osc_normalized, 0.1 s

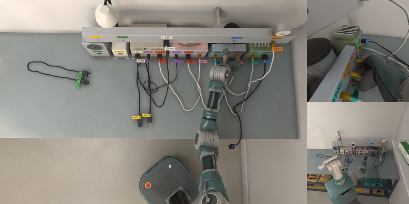R 457 -737 890, 48 -33 -81, -67 -74 -10, 17, tips 15 24 124, 15 70 125, 6 43 73, -10 40 65, -21 39 58. Base. Camera 408 -167 2125, 10 -9 -99, -64 -77 0

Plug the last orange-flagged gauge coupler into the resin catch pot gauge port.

[0.002, 0.004, 0.000, -0.047, 0.088, 0.030, 0.64, 0.000, 0.000, 0.000, 0.000, 0.000, 0.000, 0.000, 0.000, 0.000, 0.000, 0.000, 0.000, 0.000, 0.000, 0.000, 0.000, 0.000, 0.000]
